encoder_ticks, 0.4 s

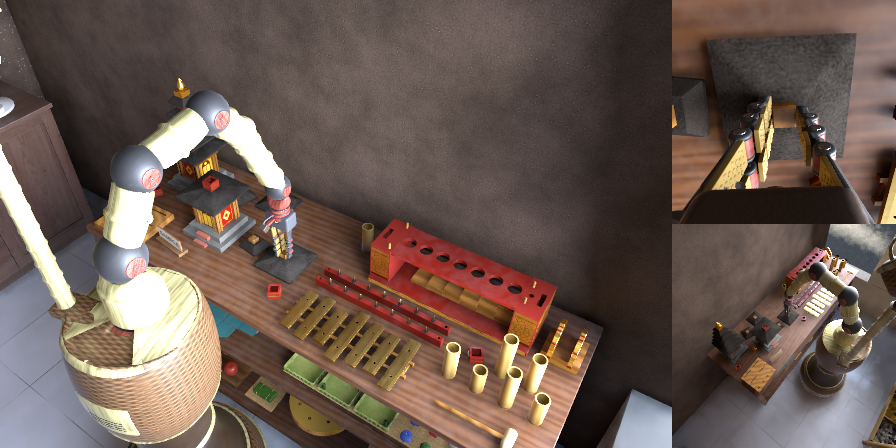R joints 17 28 41 87 0 24 -5, 549 -156 56, 0 0 -100, -21 -98 0, 25. Torso joints 244. Base. Camera -657 -854 1422, 68 29 -67, 37 -93 -2
2240,2367,2510,3038,2050,2324,1994,25,244,0,0,2048

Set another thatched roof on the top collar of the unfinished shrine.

2231,2275,2476,3085,2050,2402,2003,17,244,0,0,2048
